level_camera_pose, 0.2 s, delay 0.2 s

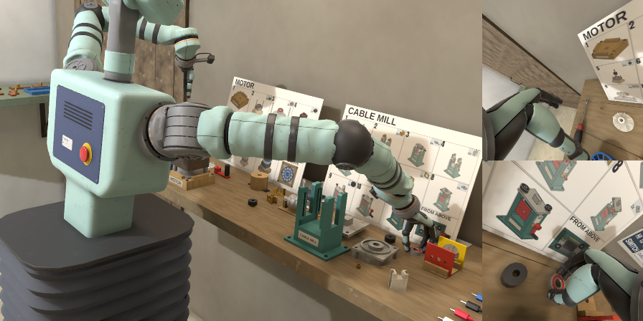R 467 596 1189, 0 100 0, 97 0 23, 26, tips 13 19 104, 18 58 105, 3 58 106. L -153 350 1734, 0 100 0, 12 0 -99, 81, tips 13 10 103, 18 -89 104, 3 -90 105. Base. Camera 612, 2 32 95, 100 -6 0
R617649547500600500597500523026t500500500i500500500m500500500 L462588683500600500512500401081t500500500i500500500m500500500 B500500500

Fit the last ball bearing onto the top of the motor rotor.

R616638547500600500597500523011t500507499i500494499m500496499
